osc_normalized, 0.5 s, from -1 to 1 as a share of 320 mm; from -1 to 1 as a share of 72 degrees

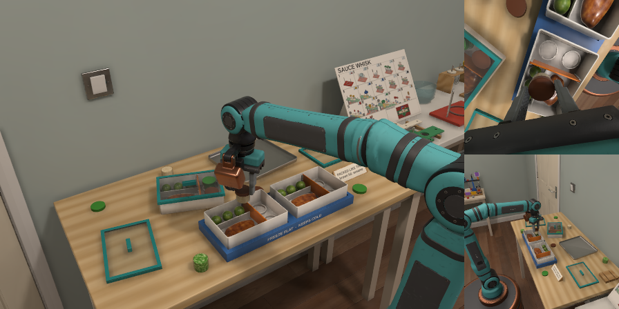R 527 99 130, 0 1 -100, -83 -56 -1, 45. Base. Camera -297 609 812, 74 -43 -51, -52 -85 -4

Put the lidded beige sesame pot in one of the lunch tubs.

[-0.127, -0.126, -0.026, -0.004, 0.000, 0.077, 0.23, 0.000, 0.000, 0.000]
